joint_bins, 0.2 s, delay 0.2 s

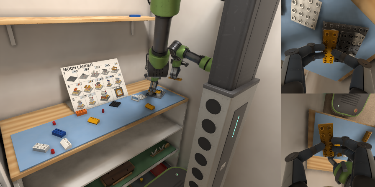R joints -10 -18 122 -40 -96 -105, 363 -241 171, 0 1 -100, -31 95 1, 14, tips 0 -16 130, 12 16 131, -12 16 131. L joints -41 16 65 19 -45 149, 474 -148 53, 0 2 -100, 46 -89 -1, 14, tips 0 16 129, 12 -15 131, -12 -15 131. Torso joints 775. Base. Camera -391 725 626, 68 -58 -44, -64 -77 3

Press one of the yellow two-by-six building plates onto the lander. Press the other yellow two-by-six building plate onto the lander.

128 128 128 128 128 128 0 128 128 128 128 128 128 128 128 128 128 128 127 129 129 127 0 128 128 128 128 128 128 128 128 128 128 128 128 128
